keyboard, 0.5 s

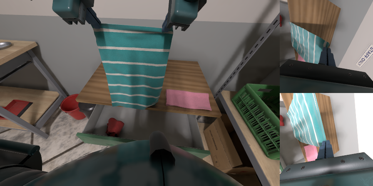R 81 97 368, -12 73 67, 10 -67 74, 2. L -141 95 396, 17 74 65, 11 -67 74, 2. Base. Camera 1293, 0 73 68, 100 0 0

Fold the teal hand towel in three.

R> d12 f44 w73 i3 l1 x1 L> d11 f43 w73 i3 l1 x2
